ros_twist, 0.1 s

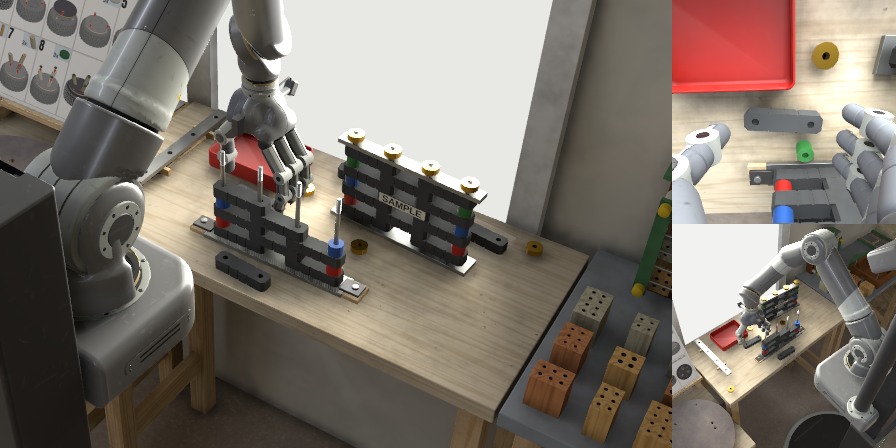R 583 141 906, 0 0 -100, -2 -100 0, 114, tips 0 -70 176, 30 68 178, 0 68 178, -30 68 178. Base. Camera -554 -716 1975, 66 40 -63, 56 -83 6

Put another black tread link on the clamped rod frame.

twist: {linear: {x: 0.003, y: 0.000, z: -0.087}, angular: {x: 0.00, y: 0.00, z: 0.00}}
gripper: {position: 0.115}
thumb: {thumb_x: 0.000, thumb_y: 0.000, thumb_z: 0.000}
index: {index_x: 0.000, index_y: 0.000, index_z: 0.000}
middle: {middle_x: 0.000, middle_y: 0.000, middle_z: 0.000}
ring: {ring_x: 0.000, ring_y: 0.000, ring_z: 0.000}
cmd_vel: {linear: {x: 0.000, y: 0.000}, angular: {z: 0.00}}
